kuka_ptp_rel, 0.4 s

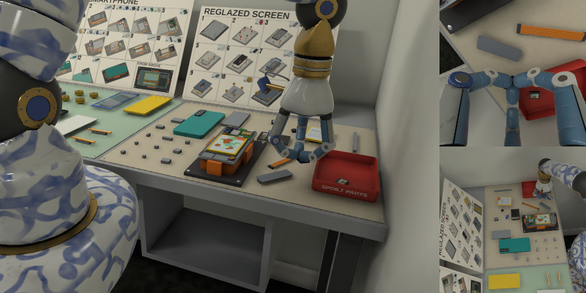R joints -1 30 -49 109 28 53 -19, 398 -258 49, -1 1 -100, 74 -67 -1, 5, tips 0 -11 133, 9 5 133, -9 5 133. Torso joints 433. Base. Camera -152 -419 324, 78 46 -42, 52 -85 3

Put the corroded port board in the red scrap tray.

PTP_REL {A1 9.51, A2 14.37, A3 -1.80, A4 -19.06, A5 8.70, A6 10.28, A7 24.08}
GRIP(0.0)
